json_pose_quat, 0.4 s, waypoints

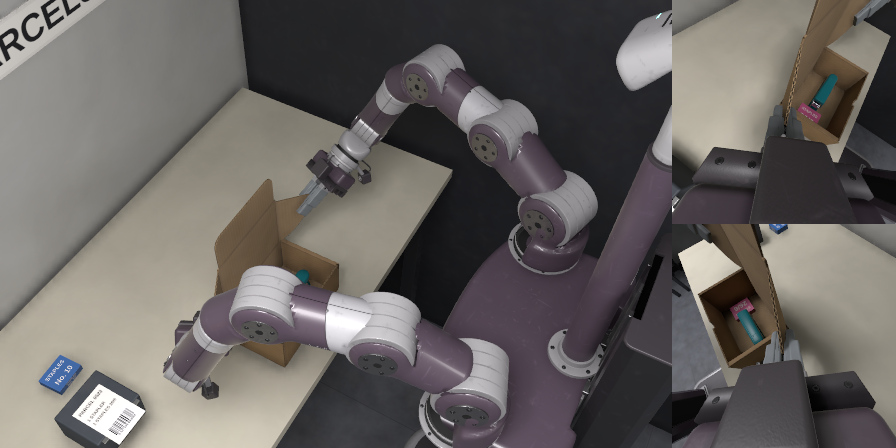R 565 -155 167, 34 71 -62, 90 -43 0, 7. L 562 171 170, 36 -71 -60, -89 -46 1, 6. Base. Camera -23 728 1395, 32 -55 -77, -87 -49 0
{"right": {"position": [0.565, -0.155, 0.167], "rotation": [0.234, -0.761, -0.480, -0.368], "gripper": 0.007}, "left": {"position": [0.562, 0.171, 0.170], "rotation": [0.235, 0.766, -0.465, 0.377], "gripper": 0.006}, "base": [0.000, 0.000, 0.000]}

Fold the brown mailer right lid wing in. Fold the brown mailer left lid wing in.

{"right": {"position": [0.546, -0.140, 0.167], "rotation": [0.173, -0.827, -0.355, -0.400], "gripper": 0.000}, "left": {"position": [0.544, 0.157, 0.171], "rotation": [0.171, 0.832, -0.336, 0.407], "gripper": 0.000}}
